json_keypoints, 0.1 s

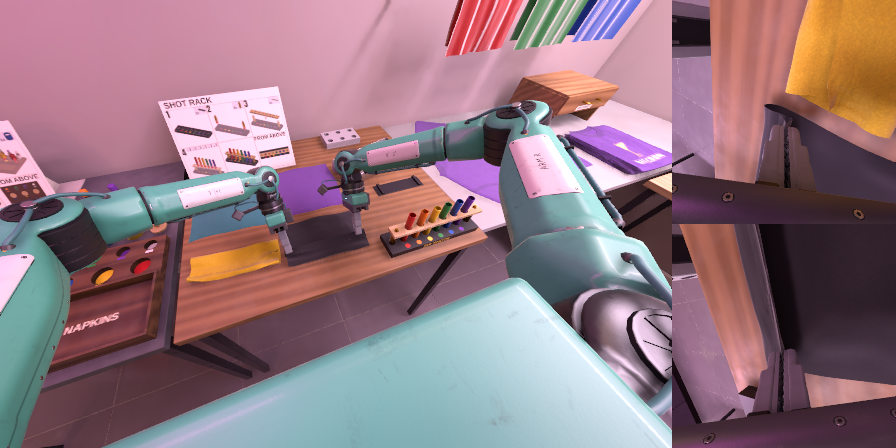R 514 -243 859, -55 6 -83, 83 -4 -55, 2. L 522 -21 858, -55 -8 -83, 84 -4 -54, 2. Base. Camera 129 -28 1418, 60 -22 -77, -35 -94 0
{"right": {"points": [580.4, -250.0, 958.6, 505.1, -242.5, 864.8, 523.4, -243.5, 852.6]}, "left": {"points": [587.4, -12.0, 958.5, 531.2, -21.6, 852.3, 512.7, -20.8, 864.3]}, "base": [0.0, 0.0, 0.000]}

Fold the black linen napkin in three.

{"right": {"points": [586.8, -250.8, 950.3, 508.3, -243.1, 859.1, 527.4, -244.1, 845.6]}, "left": {"points": [593.3, -11.6, 950.4, 534.6, -21.0, 845.5, 515.4, -20.2, 858.8]}, "base": [-0.2, 0.0, 0.000]}
